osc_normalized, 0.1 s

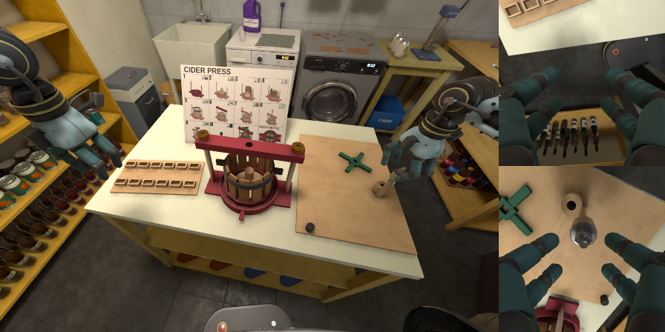R 442 -446 1003, 0 0 -100, -99 -11 0, 44, tips 19 -30 131, 19 30 131, -19 30 131, -19 -30 131. L 421 299 1105, 0 0 -100, -40 -91 0, 43, tips 19 30 131, 19 -30 131, -19 -29 131, -19 29 131. Base. Head -4 50. Camera 130 -6 1421, 64 -5 -76, -7 -100 0

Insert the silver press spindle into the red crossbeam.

[0.000, 0.000, -0.038, 0.000, 0.000, 0.000, 0.22, 0.000, 0.000, 0.000, 0.000, 0.000, 0.000, 0.000, 0.000, 0.000, 0.000, 0.000, 0.000, 0.000, 0.000, 0.000, 0.000, 0.000, 0.000, 0.23, 0.000, 0.000, 0.000, 0.000, 0.000, 0.000, 0.000, 0.000, 0.000, 0.000, 0.000, 0.000, 0.000, 0.000, 0.000, 0.000, 0.000]
